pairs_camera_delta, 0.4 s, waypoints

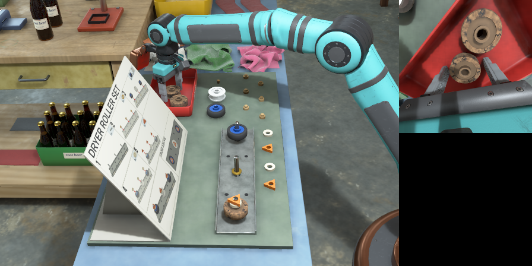R -92 -136 1603, 7 80 60, -56 53 -64, 72. Camera 882, -7 -80 -60

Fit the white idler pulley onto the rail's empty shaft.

position x=+1 y=-32 z=-25
